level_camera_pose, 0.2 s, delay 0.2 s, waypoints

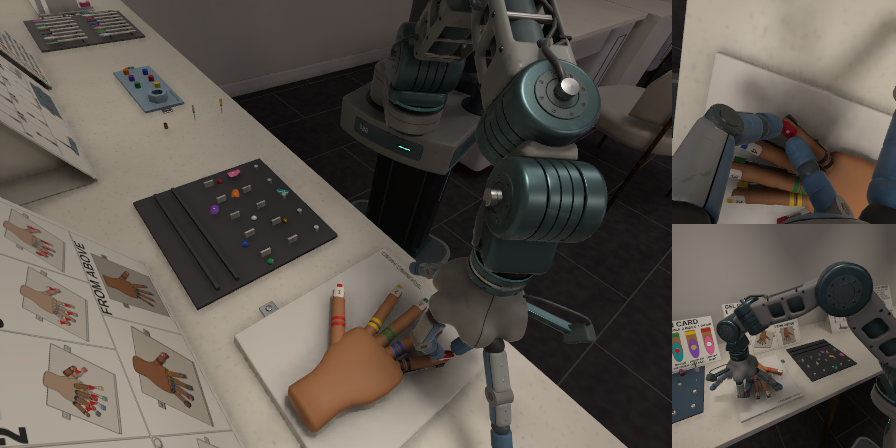R 189 457 241, 0 100 0, -97 0 -24, 12, tips 0 -15 157, 123 0 139, 0 15 157, -123 0 139. Base. Camera 510, 6 70 71, 100 -9 0
R547614310500600500403500476012t500500500i500500500m500500500r500500500 B500500500

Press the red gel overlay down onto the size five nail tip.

R549613311500600500403500477012i501500499m500501500r499500499
